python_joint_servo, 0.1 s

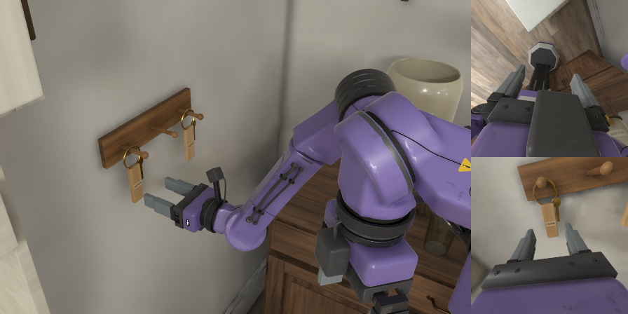R joints 138 7 -17 110 11 74 151, 594 -521 1119, 71 -71 0, -71 -71 0, 58. L joints 154 2 56 73 15 -114 90, 424 -27 1297, 0 0 -100, 0 -100 0, 94. Torso joints 790. Camera 626 251 1702, -21 -81 -54, -97 24 1
right.servo_j([2.410, 0.117, -0.299, 1.926, 0.191, 1.288, 2.634])
right.gripper.move(0.058)
left.servo_j([2.694, 0.029, 0.986, 1.277, 0.267, -1.984, 1.565])
left.gripper.move(0.094)
torso.move(0.790)

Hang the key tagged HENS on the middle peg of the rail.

right.servo_j([2.277, 0.214, -0.294, 1.734, 0.155, 1.245, 2.631])
left.servo_j([2.694, 0.031, 0.986, 1.280, 0.267, -1.983, 1.565])
